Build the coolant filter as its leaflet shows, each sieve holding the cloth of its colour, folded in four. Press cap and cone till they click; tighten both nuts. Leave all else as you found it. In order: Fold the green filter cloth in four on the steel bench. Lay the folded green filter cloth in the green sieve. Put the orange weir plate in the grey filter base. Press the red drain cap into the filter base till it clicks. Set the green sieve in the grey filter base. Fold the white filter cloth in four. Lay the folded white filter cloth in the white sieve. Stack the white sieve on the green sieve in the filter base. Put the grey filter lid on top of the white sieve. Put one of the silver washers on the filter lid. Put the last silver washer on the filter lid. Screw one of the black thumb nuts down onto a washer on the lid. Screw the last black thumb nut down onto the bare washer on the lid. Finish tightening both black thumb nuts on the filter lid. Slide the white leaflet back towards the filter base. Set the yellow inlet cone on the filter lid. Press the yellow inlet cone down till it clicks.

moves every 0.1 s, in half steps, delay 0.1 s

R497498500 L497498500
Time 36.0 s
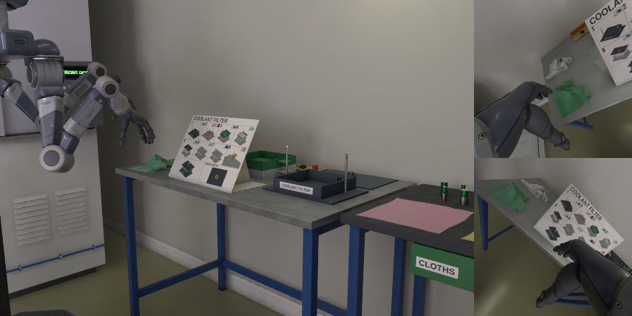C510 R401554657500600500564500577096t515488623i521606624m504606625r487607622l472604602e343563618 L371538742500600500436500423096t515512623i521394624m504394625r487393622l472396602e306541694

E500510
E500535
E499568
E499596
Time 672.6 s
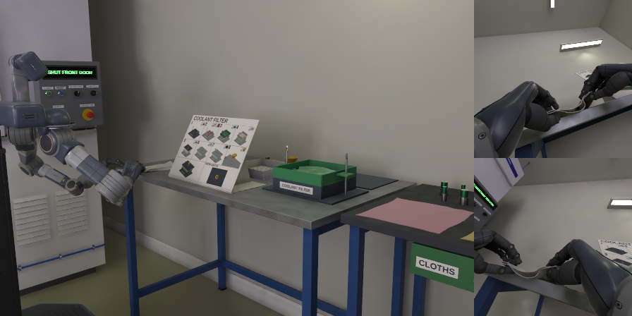C510 R381596738508522597521404520000t515543624i522552626m506552626r487548622l473549609e392587613 L363599754598518513484598486003t515462624i521442626m504447625r488442622l472442609e243597780

Lt500495500i500506500m500505500r500505500l500505500
Lt500494500i500506500r500505500l500505500
Lt500492499i500507498r500505500l500504500
Lt501486495i499508497m501506497r500505500
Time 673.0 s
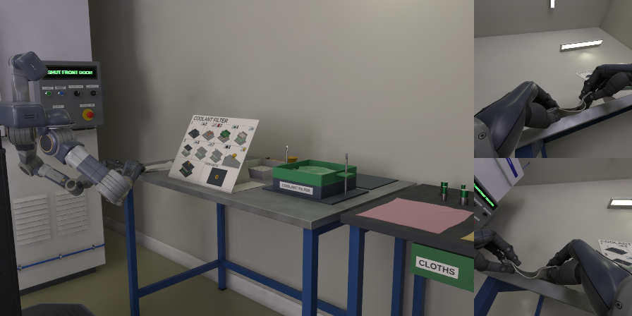C510 R381596738508522597521404520000t515543624i522552626m506552626r487548622l473549609e392587613 L363599754598517513484598486000t515462626i521446627m503450627r488448622l472449609e243597780

Lt503468486i498517493m502511494
Lt506453474i497524488m502515491
Lt507450470i497525486m502516490
hold
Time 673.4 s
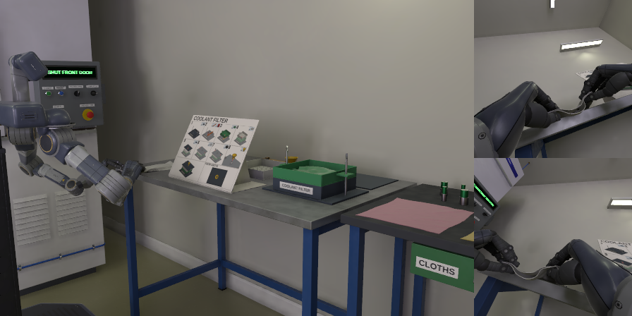C510 R381596738508522597521404520000t515543624i522552626m506552626r487548622l473549609e392587613 L363599754598517513484598486000t515462626i521450626m505450627r488453622l472451609e243597780

Li497526486
hold
hold
hold
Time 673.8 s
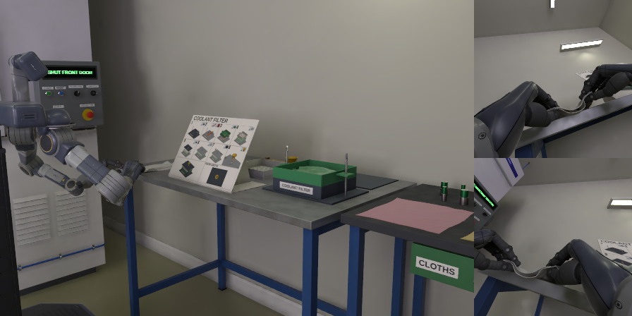C510 R381596738508522597521404520000t515543624i522552626m506552626r487548622l473549609e392587613 L363599754598517513484598486000t515458625i522447626m503452626r488453622l472451609e243597780

L500500497
hold
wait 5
R502492501499502502500 L504486508495500506500
R505486504495504503500 L508474516489500511500
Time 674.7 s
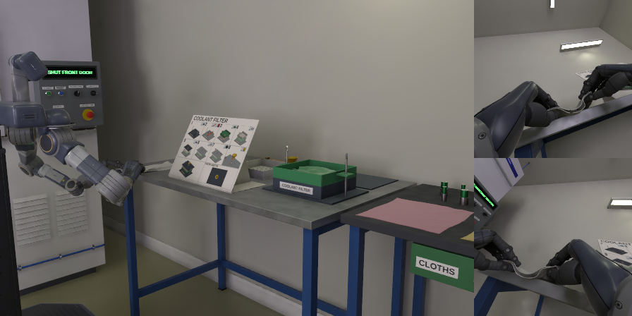C510 R381596738508522597521404520000t515543624i522552626m506552626r487548622l473549609e392587613 L363600754598517513484598486000t515458625i522447626m503452626r488453622l472451609e244597780

R505486504495504503500 L509470517487500513500
R505486504493504505500 L509470517489500514500e487498497
R508484506490504510500 L510474516488500516500
R508484509484504513500 L509480515486500514500
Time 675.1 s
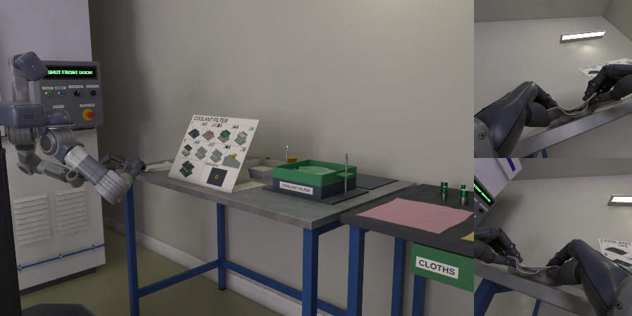C510 R383594739510526596525406523000t515543624i522552626m506552626r487547622l473549609e391587612 L365594757595528511475594477000t515458625i522447626m503452626r488453622l472451609e241596780

R510482510483504515500 L507482513485500516500
R509482512483504515500 L507482513485500516500
R509482512483504515500 L509482512485500516500
R509482512485504516500 L510484513485500516500
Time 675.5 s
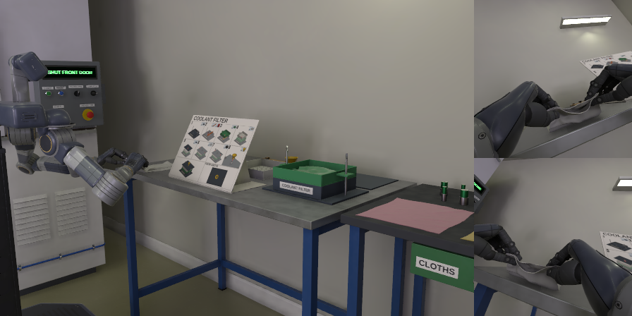C510 R385590742509540591537414535000t515543624i522553626m506553626r487547622l473549609e390587611 L368590761590542506462586466000t515458625i522447626m503452626r488453622l472451609e241593782

R509484512485502516500 L510484513485500516500
R510484513483502515500 L507482513485498516500
R510482513483504515500 L507484513484498518500
R510484510483504515500 L509484512485500516500
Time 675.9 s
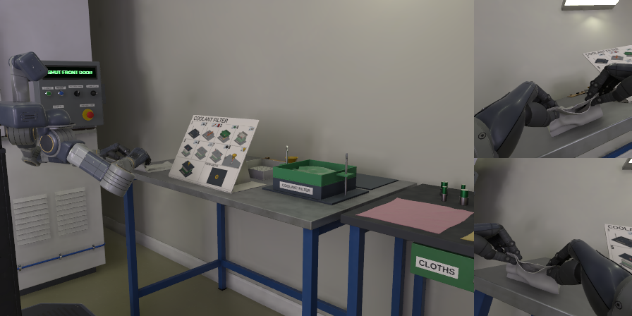C510 R387588744505551586546422543000t515543624i522553626m506553626r487547622l473549609e397579615 L370588763585552502453578458000t515458625i522447626m503452626r488453622l472451609e245585788

R503490505490504510500 L505490507493500509500
R500496500498502503500
hold
hold
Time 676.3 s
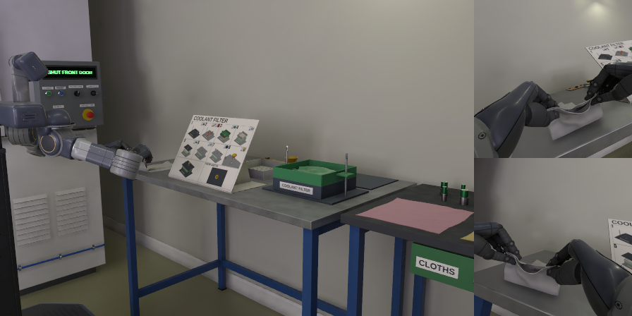C510 R388586746503557582552429548000t515543624i522553626m506553626r487547622l473549609e402568619 L371586765581559498447571453000t515458625i522447626m503452626r488453622l472451609e248577793

hold
R498496499 L497496500
R498490499e500488503 L497488500e502484501
R498480499e500480503 L498480499e503476502
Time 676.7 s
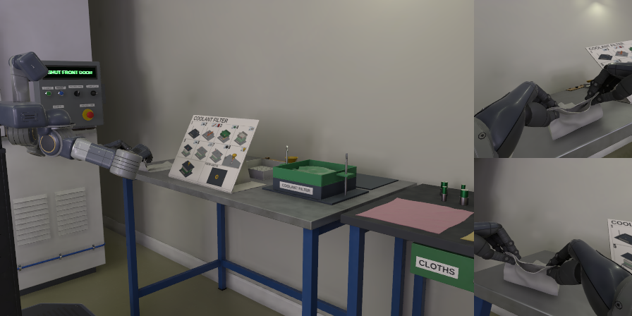C510 R389585746503557582552429547000t515543624i522553626m506553626r487547622l473549609e402568619 L371585765581559498448571453000t515458625i522447626m503452626r488453622l472451609e248577793

R498474499e500474503 L498474499e503472500
R498468499e500468503 L498468499e500468500
R498460499e502462501 L498460499e502462501
R498454499e502458501 L498456499e503458502
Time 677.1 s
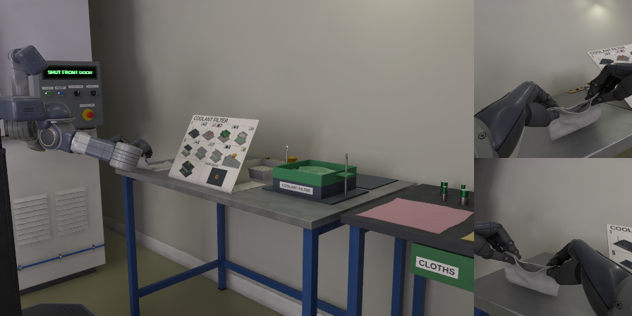C510 R389579746503557582552429547000t515543624i522553626m506553626r487547622l473549609e402562619 L371579765581559498448571453000t515458625i522447626m503452626r488453622l472451609e248570793

R498450499e503452502 L498450499e503454502
R498454499e503454502 L498452499e503456502
R498462499e502464501 L498462499e502462501
R498466499e499468502 L498468499e501468498
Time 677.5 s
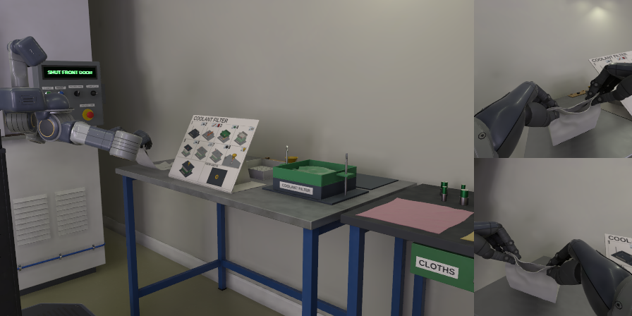C510 R389569746503557582552429548000t515543624i522553626m506553626r487547622l473549609e402552619 L371569765581559498448571453000t515458625i522447626m503452626r488453622l472451609e248560794

R498464499e499466502 L498464499e501466498
R498460499e500462500 L498460499e502462501
R498460499e502462501 L498460499e502462501
R498466499e499466502 L498466499e501466498
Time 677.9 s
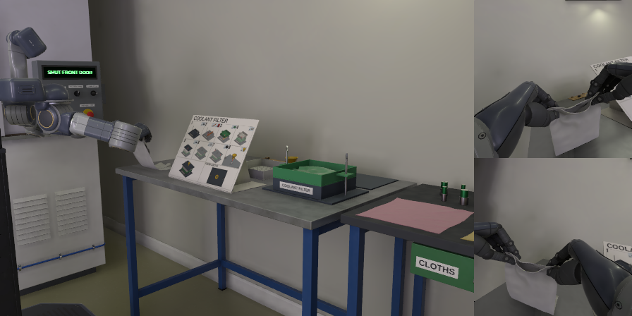C510 R389561746503557582552429547000t515543624i522553626m506553626r487547622l473549609e402545619 L371561765581559498448571453000t515458625i522447626m503452626r488453622l472451609e248552794

R498464499e499464502 L498462499e501462498
R498458499e500460500 L498458499e500458500
R497454498e502456501 L497454498e502456501
R497456498e502458501 L497458498e502460501
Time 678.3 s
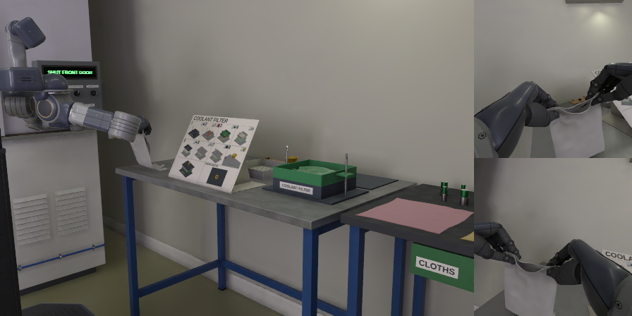C510 R389552746503557582552429548000t515543624i522553626m506553626r487547622l473549609e402536619 L371552765581559498448571453000t515458625i522447626m503452626r488453622l472451609e248544794

R498464499e502464501 L498464499e501464498
R498462499e500462503 L498460499e503462500
R498462499e500464500 L498462499e500464500
R498462499e499464502 L498462499e501464498
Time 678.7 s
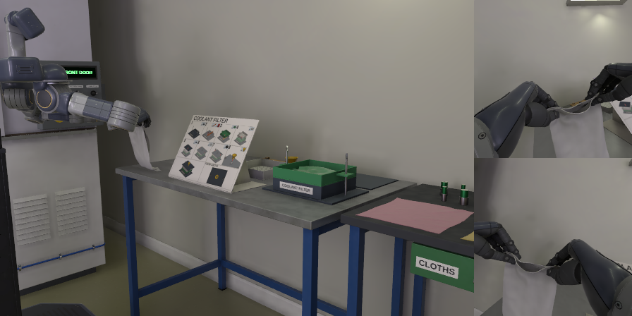C510 R389544746503557582552429548000t515543624i522553626m506553626r487547622l473549609e402527619 L371543765581559498448571453000t515457625i522447626m503452626r488453622l472451609e248535794

R498458499e499460502 L498458499e500460500
R498454499e502456501 L498454499e502456501
R498458499e502458501 L498458499e502458501
R498458499e502460501 L498458499e502458501
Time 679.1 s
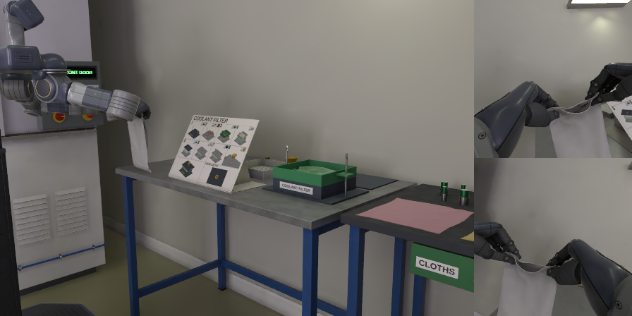C510 R389535746503557582552429547000t515543624i522553626m506553626r487547622l473549609e402518619 L371534765581559498448571453000t515457625i522447626m503452626r488453622l472451609e248526794

R498460499e500462500 L498460499e502460501
R497462498e500464500 L497462498e501464498
R497462498e500462500 L497462498e500464500
R498460499e502460501 L498460499e502460501
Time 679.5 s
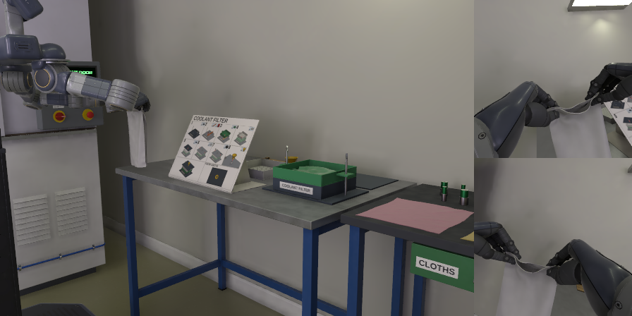C510 R388526746503557582552429548000t515543624i522553626m506553626r487547622l473549609e402510619 L371526765581559498448571453000t515457625i522447626m503452626r488453622l472451609e248518794

R498458499e500460503 L498458499e502460501
R498460499e499462502 L498460499e500462500
R498458499e500460500 L498458499e500460500
R498458499e500460500 L498460499e500460500
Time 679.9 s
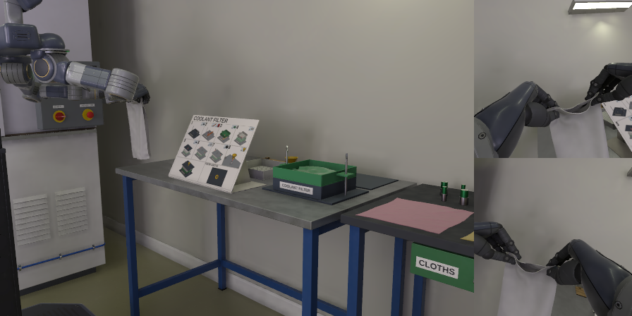C510 R389516746503557582552429548000t515543624i522553626m506553626r487547622l473549609e402499619 L371516765581559498448571453000t515457625i522447626m503452626r488453622l472451609e248507794

R497458498e502458501 L497458498e502458501
R497460498e502460501 L497460498e502460501
R498462499e502462501 L498460499e502462501
R498464499e499466502 L498464499e501466498
